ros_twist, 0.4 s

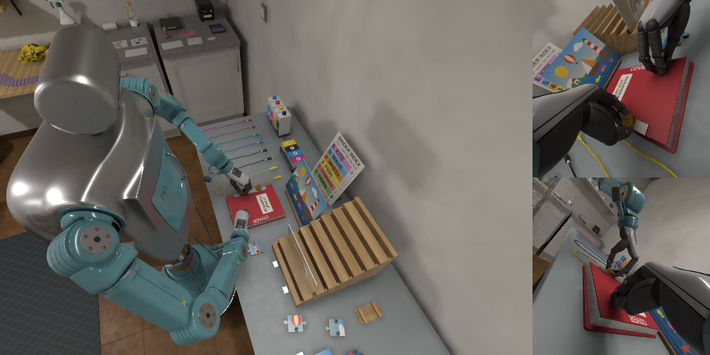R 322 55 37, 12 50 -86, 19 84 51, 0, tips 15 48 122, 24 52 126, 7 52 126. L 317 190 44, 1 1 -100, -94 34 -1, 11, tips 12 -35 123, 25 -65 126, 6 -55 124. Base. Camera 362 -462 1020, 6 59 -80, 100 -8 1

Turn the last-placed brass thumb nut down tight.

right_twist: {linear: {x: 0.000, y: 0.000, z: 0.000}, angular: {x: 0.00, y: 0.00, z: 0.00}}
right_gripper: {position: 0.000}
right_thumb: {thumb_x: 0.000, thumb_y: 0.000, thumb_z: 0.000}
right_index: {index_x: 0.000, index_y: 0.000, index_z: 0.000}
right_middle: {middle_x: 0.000, middle_y: 0.000, middle_z: 0.000}
left_twist: {linear: {x: 0.000, y: 0.000, z: 0.000}, angular: {x: 0.00, y: 0.00, z: 0.00}}
left_gripper: {position: 0.015}
left_thumb: {thumb_x: -0.004, thumb_y: 0.047, thumb_z: 0.016}
left_index: {index_x: 0.005, index_y: -0.053, index_z: 0.017}
left_middle: {middle_x: 0.000, middle_y: -0.006, middle_z: 0.000}
cmd_vel: {linear: {x: 0.000, y: 0.000}, angular: {z: 0.000}}
